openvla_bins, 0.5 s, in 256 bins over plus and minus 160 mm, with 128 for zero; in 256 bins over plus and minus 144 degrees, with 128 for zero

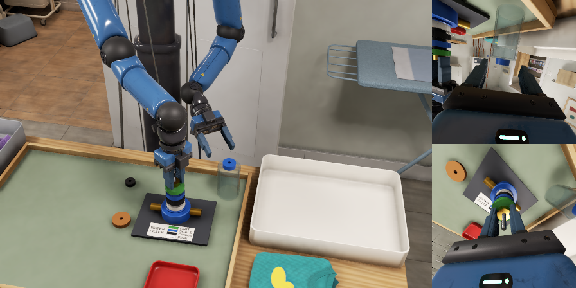R -116 102 1409, -2 77 64, 72 -43 55, 26. L 12 14 1543, 41 80 -43, 90 -27 35, 68. Base. Camera 1134, 1 -77 -64

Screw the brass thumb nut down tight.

128 128 128 127 169 161 0 128 128 128 128 128 128 184 128 128 128
